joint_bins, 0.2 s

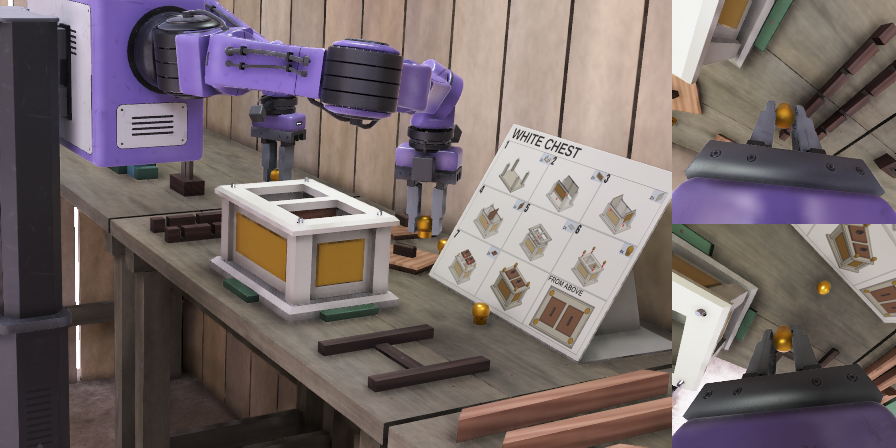R joints 96 75 75 118 -64 -97 -149, 436 -313 977, 1 -1 -100, 67 -75 1, 26. L joints 112 44 54 117 -64 -76 113, 432 162 954, 1 -1 -100, -42 91 -1, 26. Torso joints 819. Base. Camera -564 -1666 1417, 51 82 -26, 86 -52 5

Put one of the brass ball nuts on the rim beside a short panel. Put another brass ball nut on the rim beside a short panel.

135 110 135 135 145 115 105 44 144 120 128 152 134 131 185 45 128 128 128 128
